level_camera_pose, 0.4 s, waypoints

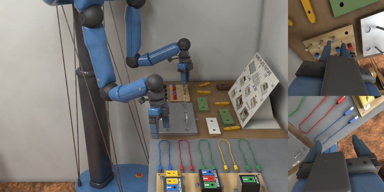R 47 826 1343, 10 99 -10, -49 -3 -87, 94. L 215 853 1934, 5 100 -2, -53 1 -85, 30. Base. Camera 964, -1 44 90, 100 3 0
R512706586510599490451497413094 L554713734505600498447501415030 B500500500

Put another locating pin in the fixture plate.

L554717736500600500447500415030
